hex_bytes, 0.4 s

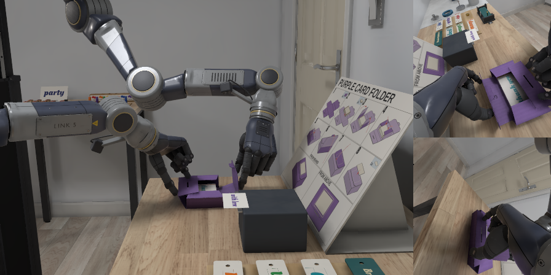R -68 321 958, 45 89 -2, 29 -13 95, 48, tips 15 3 124, 15 90 125, 7 44 74, -10 40 66, -21 38 59. L 69 310 955, -35 93 12, -6 -15 99, 44, tips 14 -7 125, 15 -89 126, 6 -43 74, -10 -40 66, -21 -39 59. Base. Camera 363, 0 22 98, 100 2 0

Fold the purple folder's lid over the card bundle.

8007FC7FF8008008007FE8008008008008008008008008008008008008008008008A382986061187D5747008038287F17FB7DF7F7800800800800800800800800800800800800
